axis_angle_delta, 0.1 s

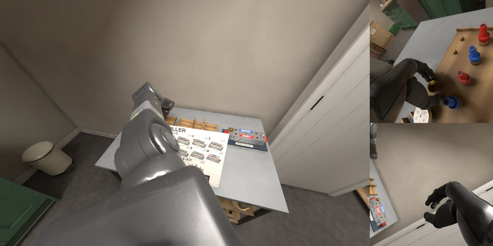R 480 -29 582, 39 55 -74, -9 82 56, 14, tips 15 32 124, 24 61 126, 6 61 125, -10 40 66, -21 39 60. L 75 713 25, 0 0 -100, 94 35 0, 38, tips 15 -20 124, 24 -74 126, 6 -74 126, -10 -40 66, -21 -39 60. Base. Head 67 44. Camera 24 78 701, 27 66 -70, 92 -39 0

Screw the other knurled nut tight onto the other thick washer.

right position: 0.0 0.0 0.0; thumb: 0.0 0.0 0.0; ring: 0.0 0.0 0.0; little: 0.0 0.0 0.0
left position: 0.0 0.0 0.0; rotation: 0.57 -0.81 -0.13 0.1; gripper: 3.6; thumb: 0.0 -0.2 0.0; index: 0.0 0.3 0.0; middle: 0.0 0.3 0.0; ring: 0.0 0.0 0.0; little: 0.0 0.0 0.0
base: 0.0 0.0 0.0
